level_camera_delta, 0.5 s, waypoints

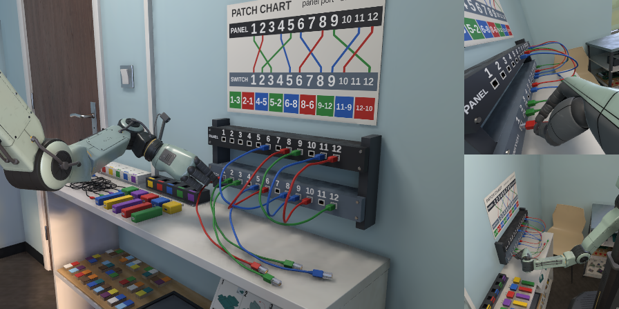R -56 293 1071, 68 61 39, 49 0 -87, 0, tips 18 47 147, 22 64 149, 8 52 84, -13 48 74. Base. Camera 411, 0 20 98, 100 0 0

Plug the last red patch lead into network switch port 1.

R508500508500500500500t504523491i505476489m500500493r500502494 B500500500
